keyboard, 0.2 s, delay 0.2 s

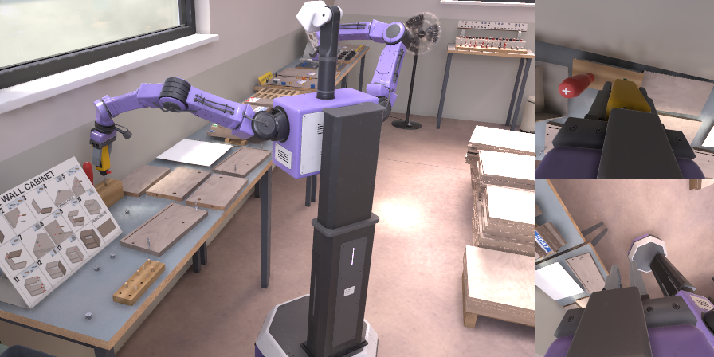R 250 491 2094, 0 100 -1, 87 -1 -49, 19. L -614 686 1638, -24 97 8, 30 0 95, 46. Base. Camera 1663, 0 42 91, 100 -1 0

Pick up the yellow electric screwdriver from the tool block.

L> a1 r20 x10
